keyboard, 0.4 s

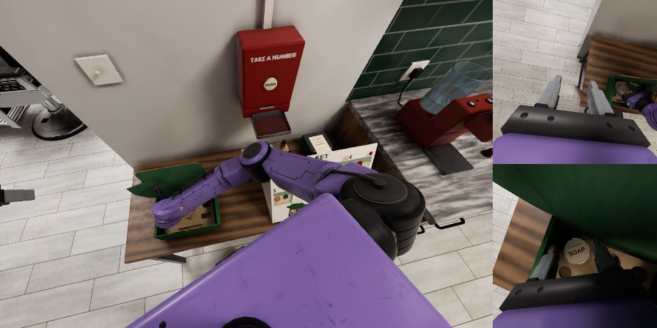R -318 766 243, -34 86 37, 75 0 67, 63. L -602 465 171, -9 91 41, 98 0 21, 50. Base. Head -32 60. Camera 831, 0 86 51, 100 0 0

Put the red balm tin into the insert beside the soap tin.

R> d17 r91 s20 k3 q10 l1 x7
